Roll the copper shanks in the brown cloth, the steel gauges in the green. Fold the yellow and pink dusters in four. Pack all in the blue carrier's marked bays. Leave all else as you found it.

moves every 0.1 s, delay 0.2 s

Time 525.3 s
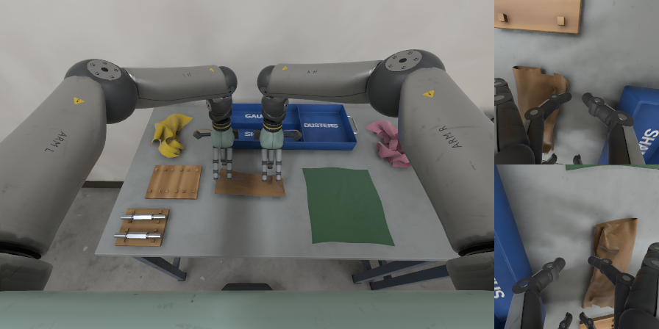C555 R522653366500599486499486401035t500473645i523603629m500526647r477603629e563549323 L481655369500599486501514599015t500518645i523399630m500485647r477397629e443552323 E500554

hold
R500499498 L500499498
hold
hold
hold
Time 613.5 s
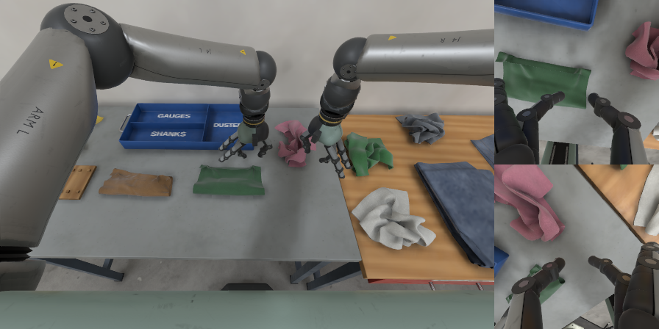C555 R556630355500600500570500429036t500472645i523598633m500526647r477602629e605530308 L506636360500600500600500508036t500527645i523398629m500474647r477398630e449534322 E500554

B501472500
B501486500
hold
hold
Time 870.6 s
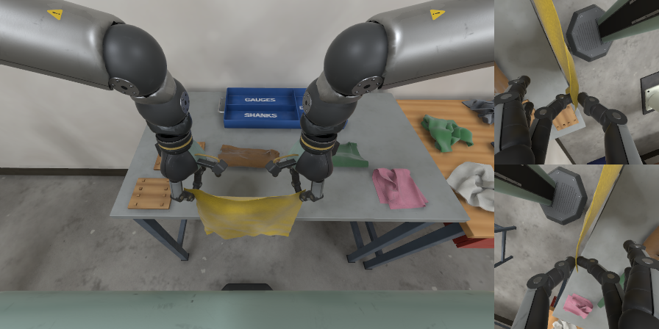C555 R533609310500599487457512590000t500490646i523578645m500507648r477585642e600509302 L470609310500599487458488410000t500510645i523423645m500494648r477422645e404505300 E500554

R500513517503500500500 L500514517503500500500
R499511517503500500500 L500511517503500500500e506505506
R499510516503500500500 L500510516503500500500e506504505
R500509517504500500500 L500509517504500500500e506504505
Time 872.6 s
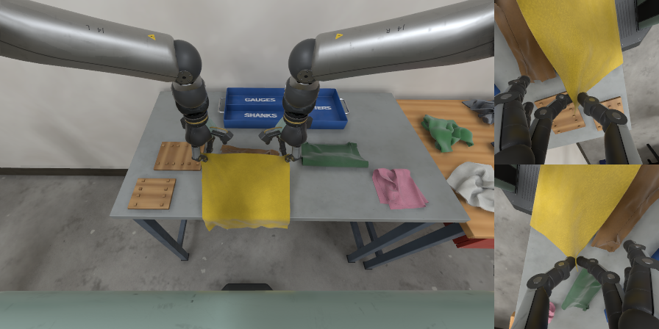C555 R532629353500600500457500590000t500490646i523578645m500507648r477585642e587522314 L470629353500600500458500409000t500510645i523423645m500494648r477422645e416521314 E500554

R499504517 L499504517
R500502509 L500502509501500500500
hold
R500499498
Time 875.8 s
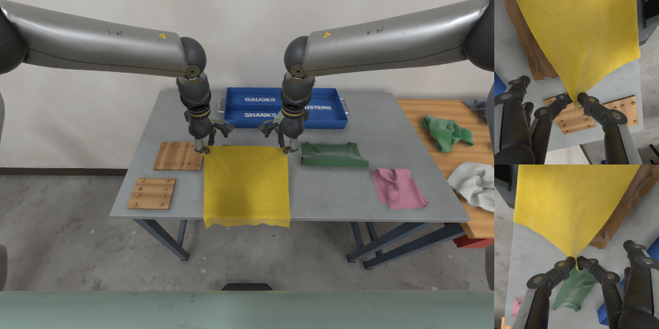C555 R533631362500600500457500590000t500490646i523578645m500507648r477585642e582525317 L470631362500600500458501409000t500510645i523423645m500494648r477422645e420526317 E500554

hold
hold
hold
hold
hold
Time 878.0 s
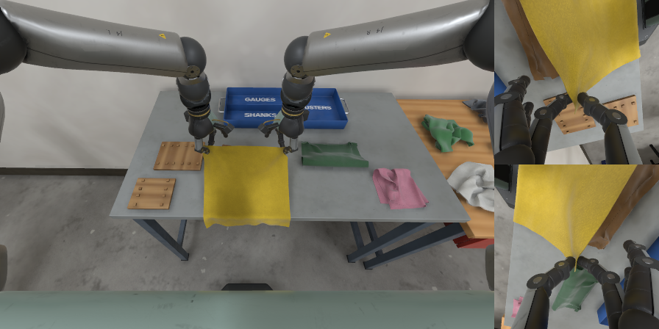C555 R533631362500600500457500590000t500490646i523578645m500507648r477585642e582525317 L470631362500600500458501409000t500510645i523423645m500494648r477422645e420526317 E500554

hold
hold
hold
hold
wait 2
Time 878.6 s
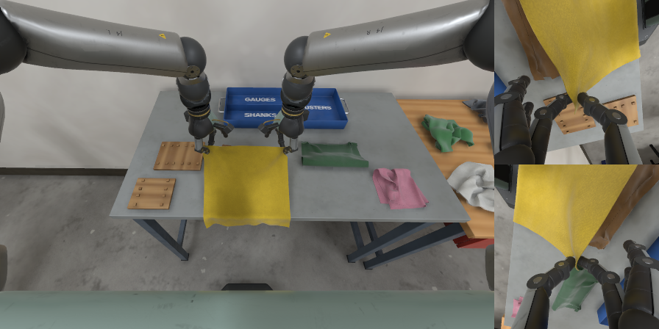C555 R533631362500600500457500590000t500490646i523578645m500507648r477585642e582525317 L470631362500600500458501409000t500510645i523423645m500494648r477422645e420526317 E500554

hold
hold
hold
hold
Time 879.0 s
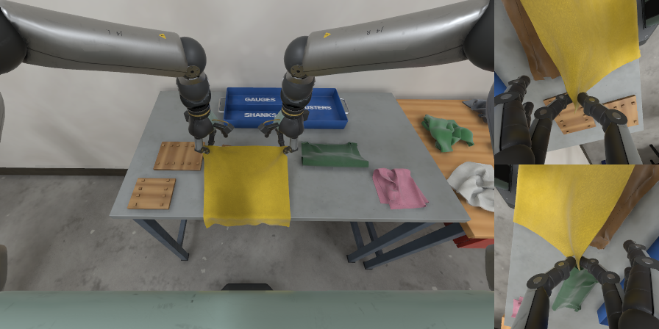C555 R533631362500600500457500590000t500490646i523578645m500507648r477585642e582525317 L470631362500600500458501409000t500510645i523423645m500494648r477422645e420526317 E500554

hold
hold
hold
hold
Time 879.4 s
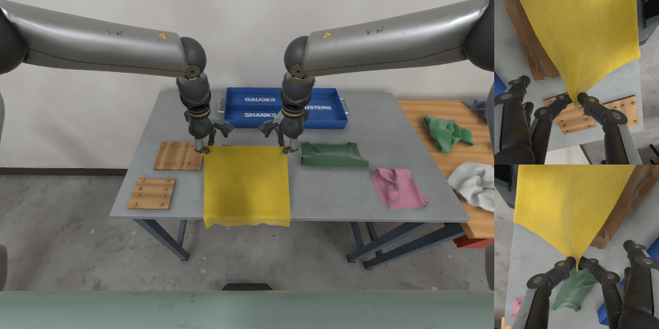C555 R533631362500600500457500590000t500490646i523578645m500507648r477585642e582525317 L470631362500600500458501409000t500510645i523423645m500494648r477422645e420526317 E500554

hold
hold
hold
hold
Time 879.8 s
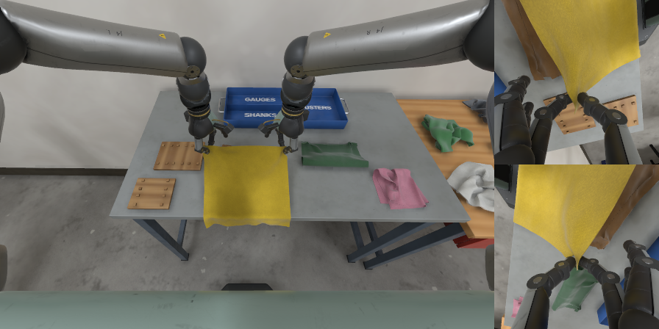C555 R533631362500600500457500590000t500490646i523578645m500508648r477585642e582525317 L470631362500600500458501409000t500510645i523423645m500494648r477422645e420526317 E500554

hold
hold
hold
hold
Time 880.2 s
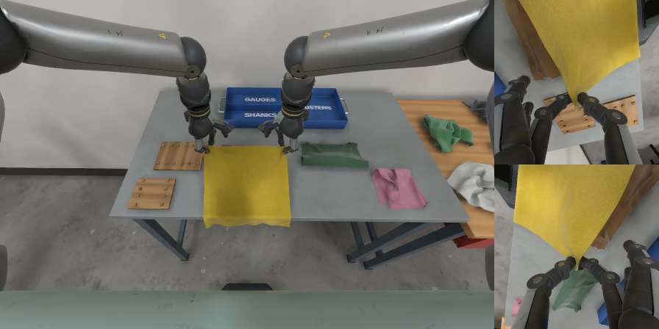C555 R533631362500600500457500590000t500490646i523578645m500508648r477585642e582525317 L470631362500600500458501409000t500510645i523423645m500494648r477422645e420526317 E500554

hold
hold
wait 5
R500502503 L500502503
R500505509 L499504509499500500500
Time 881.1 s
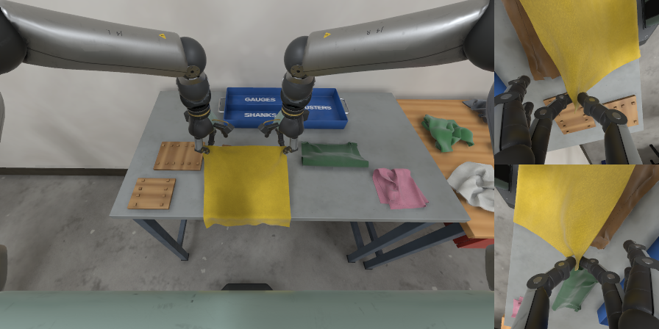C555 R533631362500600500457500590000t500490646i523578645m500508648r477585642e582525317 L470631362500600500458501409000t500510645i523423645m500494648r477422645e420526317 E500554

R500508515499500500500 L499508515
R500510520 L499511520499500500500
R500512519499500500500 L500513519499500500500
R500512517499500500500e484520507 L500513518
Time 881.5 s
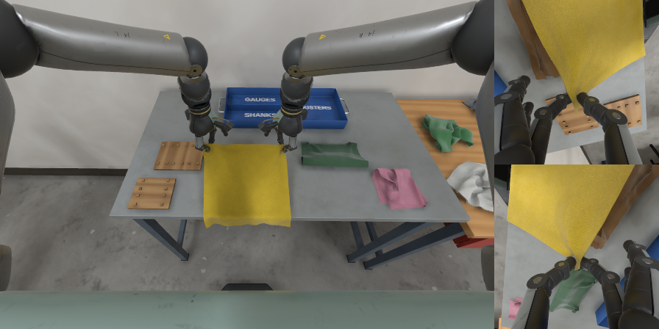C555 R533633367500600499457501590000t500490646i523578645m500508648r477585642e579528318 L470633366500600499458500409000t500510645i523423645m500494648r477422645e423529318 E500554

R500513515499500500500 L500512515499500500500e517522507
R500513513499500500500 L500513513
R499514512499500500500e481521505 L500515511499500500500
R499515511499500500500e479526504 L500515511499500500500
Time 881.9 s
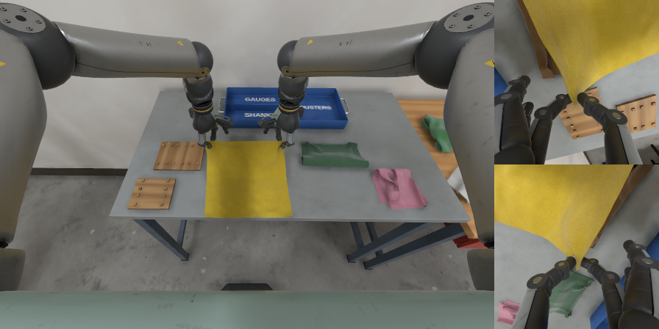C555 R533639374500600497457503590000t500490646i523578645m500507648r477585642e572535321 L470639374500600497458498409000t500510645i523423645m500494648r477422645e430535321 E500554

R500518511499500500500 L500517511499500500500e524527504
R500519510499500500500e475524503 L500519510499500500500e525528503
R499517508499500500500e476528501 L499519507499500501500e525525500
R499515504e480527501 L500515504e521522501
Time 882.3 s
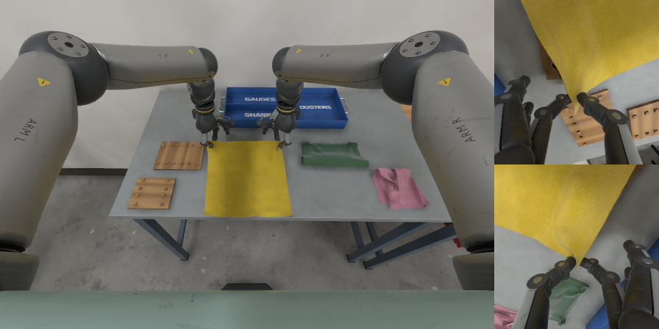C555 R533647380500600494457505590000t500490646i523578645m500508648r477585642e564544323 L470647380501600495458495409000t500510645i523423645m500494648r477422645e437545323 E500554

R500507502 L501506502500500500500
hold
hold
hold
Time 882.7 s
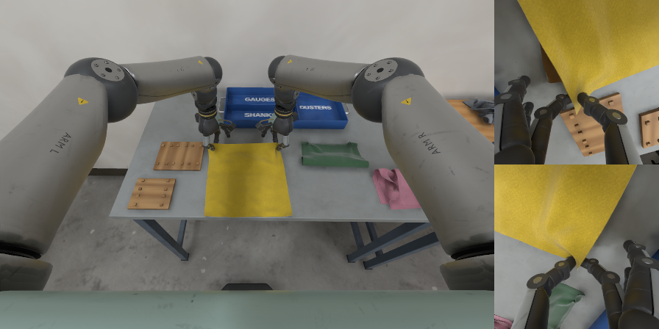C555 R532653383500600493457506590000t500490646i523578645m500507648r477585642e558552322 L470653383500600493458494409000t500510645i523423645m500494648r477422645e444552322 E500554

hold
hold
R501499497
R501499496
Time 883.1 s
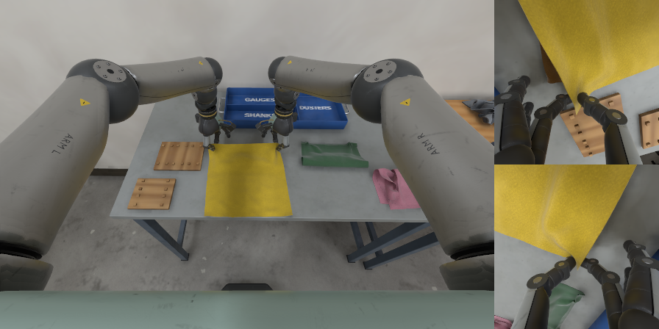C555 R533653384500600493457506590000t500490646i523578645m500507648r477585642e558552323 L470653383500600493458494409000t500510645i523423645m500494648r477422645e444552323 E500554

hold
hold
hold
L499499498
hold
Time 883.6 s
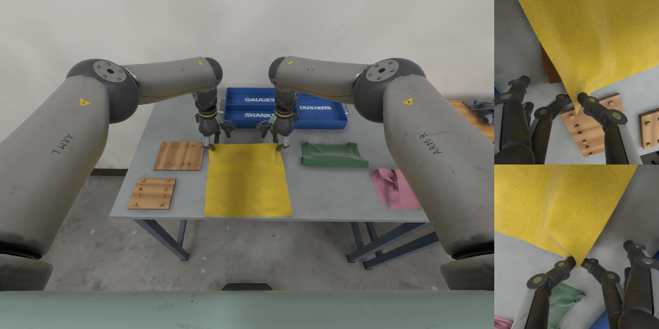C555 R533653383500600493457506590000t500490646i523578645m500507648r477585642e559552323 L470653383500600493458494409000t500510645i523423645m500494648r477422645e444552323 E500554

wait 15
Lm500527485
Rt500515492i500504498m500476487r500503498 Lt500486494i500496498m500523488r500496498
Rt500507496i500514493m500488493r500508494 Lt500494497i500485492m500510494r500487493
Rt500500498i500518490m500500497r500512491 Lt500501499i500482489m500498498r500478486
Rt500498499i500517489m500503498r500511492 Lt500502500i500483489m500495499r500481487
Rt500497500i500511491m500503499r500511491 Lt500503500i500488491m500496499r500487490
Ri500508493 Lm500497499
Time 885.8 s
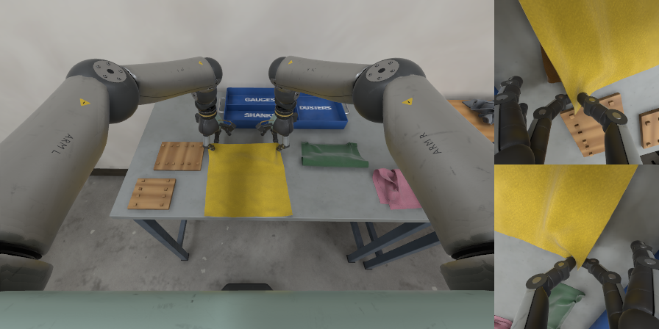C555 R533653383500600493457506590001t500490645i523590639m500508648r477591638e559552323 L470653383500600493458494409000t500510645i523411639m500493648r477410639e444552323 E500554

Rm500501500r500505496 Li500495496m500499500
Rm500501500 Lm500499500
R501499498499500500500t500497500m500502500 Lt500503500m500497500
L499500498m500498500
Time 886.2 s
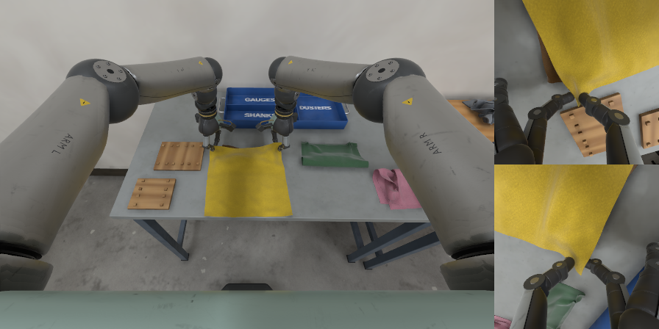C555 R533653383500600493457506590005t500488645i523601630m500511646r477602629e559552323 L470653383500600493458494409005t500512645i523399630m500489646r477398629e444552323 E500554

Rt500498500 Lt500502500
Lm500499500
Rt500497500m500503500 Lt500503500m500497500
R501499498t500499500m500501500 L499499497t500501500m500499500
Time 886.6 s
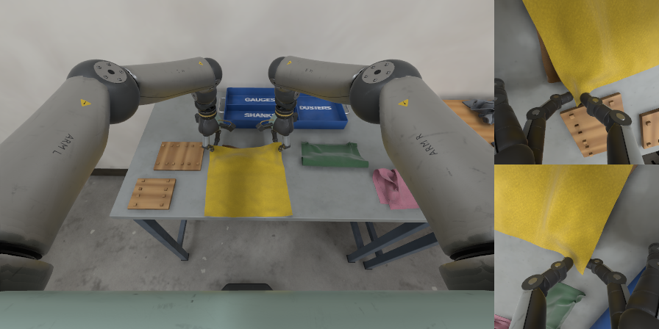C555 R533654383500600492457507590009t500485645i523602629m500513647r477603629e558552323 L470654383500600493458494409010t500515645i523397629m500487646r477398629e444552323 E500554

Rt500496500m500504500 Lt500504500m500496500
R501499498t500499500m500501500 Lt500501500m500499500
R501499498t500496500m500504500 L499499498t500504500m500496500
Rt500499500m500501500 L498499498t500501500m500499500
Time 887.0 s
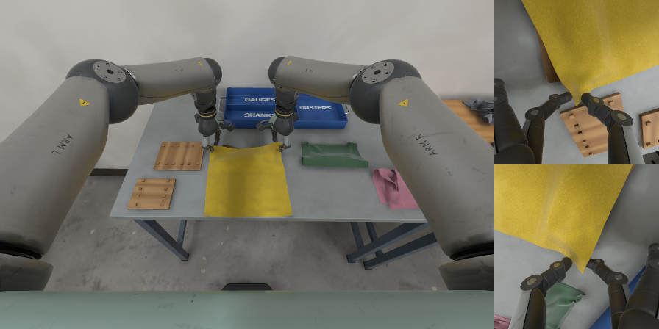C555 R533654383500600492457507590013t500484645i523602629m500515647r477603629e558553323 L469654383500600493458494409013t500516645i523397629m500485646r477398629e444552323 E500554

R502495497501499500500t500496500m500504500 L497495497500502500500t500504500m500496500
R504488496502496500500t500499500m500501500 L496488496501504500500t500501500m500499500
R505484495502495500500t500496500m500504500 L496484495502505500500t500504500m500496500
R505484494502495500500t500494500m500506500 L496484494503506499500t500507500m500494500
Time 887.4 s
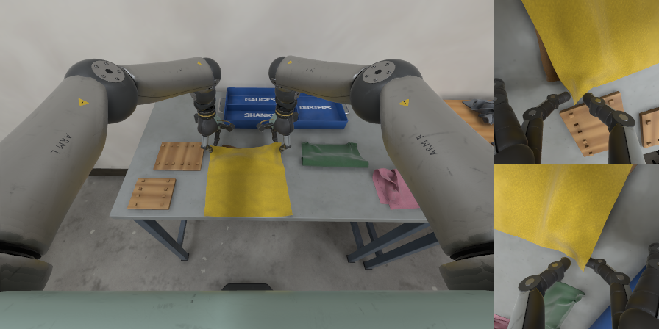C555 R533653383500600493456506590019t500481645i523602629m500517647r477603629e559552323 L469653383500600493457494410019t500519645i523397629m500482646r477398629e443552323 E500554

R503488495501496501500t500494500m500506500 L497489496m500494500
L498495498
Lt500502500
hold
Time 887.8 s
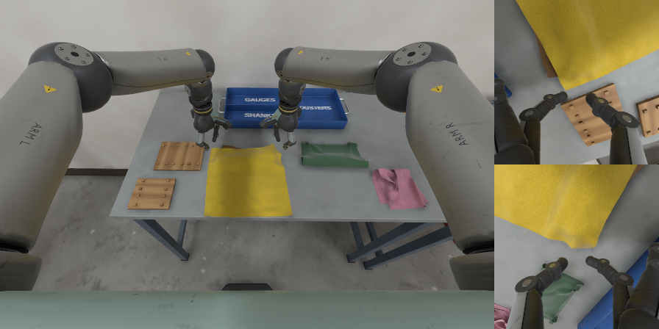C555 R535647382500600496450503587029t500476645i523602629m500523647r477603629e566546323 L467647382501600497451497413030t500525645i523397629m500477646r477398629e435546323 E500554

Rt500499500 L500499498
hold
R500498498501499500500m500501500 L500498497500501500500
R501499498501498500500 L499499497500503500500
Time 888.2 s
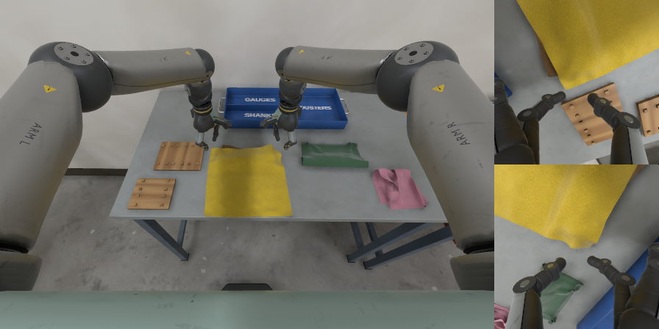C555 R535647382500600496450504586033t500474645i523602629m500525647r477603629e566546322 L467647382501600496450497413034t500527645i523397629m500475647r477398629e436546322 E500554

R502499497500496500500t500499500 L499499496500505500500t500501500m500499500
R502499495500493500500 L499499496500507500500
R501498494500491500500m500501500 L499498495501509500500
R502498494500489500500 L499497494501511500500
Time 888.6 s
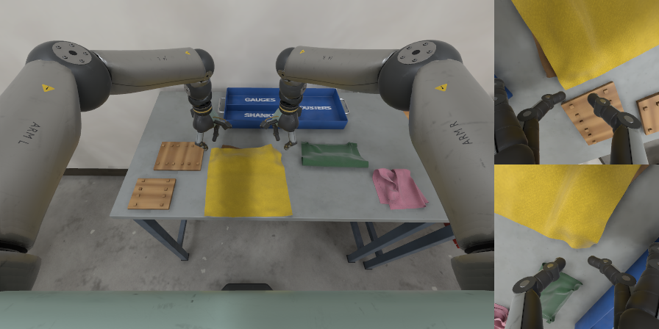C555 R535647382500600496447503585034t500473645i523602629m500525647r477603629e567545322 L467647382500600496447497415034t500527645i523397629m500475647r477398629e435545322 E500554

R502497493501487500500t500499500 L499497493501513500500t500501500m500499500
R502497493501485500500 L499498492500514500500
R502498492501484500500 L499498492500516500500
R502498491500483501500 L498498492501517500500e493499499
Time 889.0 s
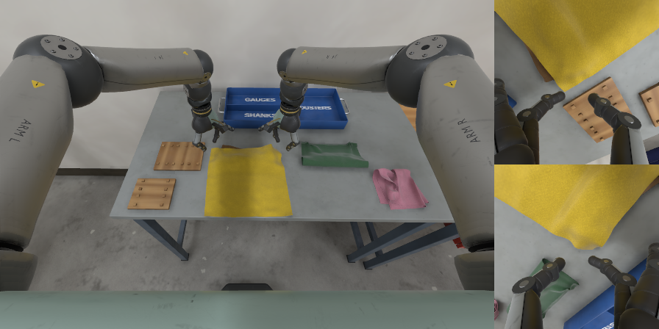C555 R536646380501600497434503575036t500473645i523602629m500526647r477603629e569543322 L467646380500600497434498425035t500527645i523397629m500474647r477398629e433543322 E500554

R502498491500483501500t500499500m500501500 L498497492501517499500t500501500m500499500
R501498492501482500500m500501500 L498497491500518499500
R501498492501482500500 L499498491501518500500
R501498491501482501500e507500499 L499499491501518500500
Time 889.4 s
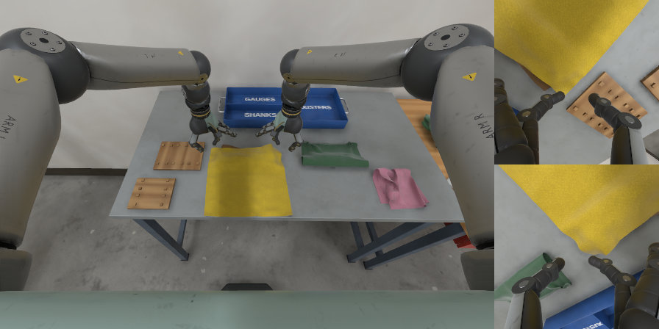C555 R537645377500600498417502555037t500472645i523602629m500526647r477603629e573540321 L466645377500600498417499444037t500528645i523397629m500474647r477398629e429541321 E500554

R501498491501482501500t500499500m500501500e509503499 L499498492501518500500t500501500m500499500
R502499491500483500500m500500499e504500499 L500498491500517500500e498499500
R501499491500484500500t500499500m500501500 L500499491500516500500t500501500m500499500e497503500
R500499492500484500500 L499500492500516499500e496506500
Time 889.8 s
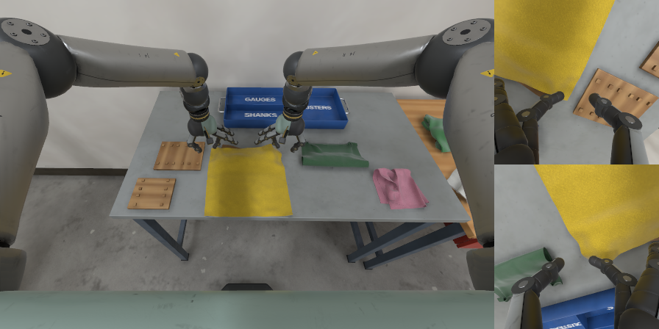C555 R537645374500600500405500530038t500471645i523602629m500527647r477603629e577538321 L466645374499600500405499470038t500529645i523397629m500473647r477398629e426537321 E500554

R500500492500483500500t500499500 L499500491500517500500t500501500m500499500e497504500
R500500491500483500500e503504500 L500500490500517500500
R500499490500483500500t500499500m500501500e504505500 L501499491500517500500t500501500m500499500
R500500490500483500500 L501500491500518500500
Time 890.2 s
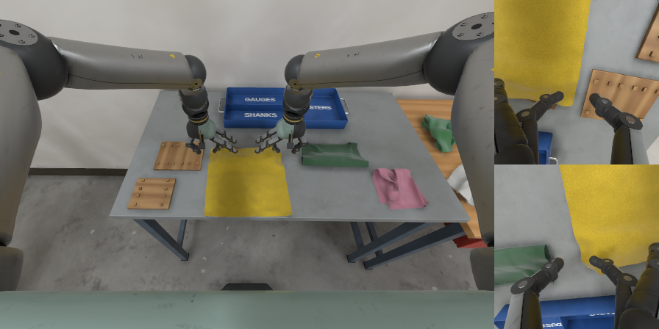C555 R537645371501600500400501505039t500471645i523602629m500528647r477603629e578536320 L465645371499600500400499495040t500529645i523397629m500472647r477398629e423538320 E500554

R499500491500482501500t500499500m500502500 L501500490500518500500t500501500m500499500e499502500
R500501490500481500500m500501500 L500501489500518500500e494504499
R499501490500482500500t500498500m500501500e501501500 L501501490500518499500t500501500m500499500e498503500
R499501490500482500500t500499500 L501501491500518499500
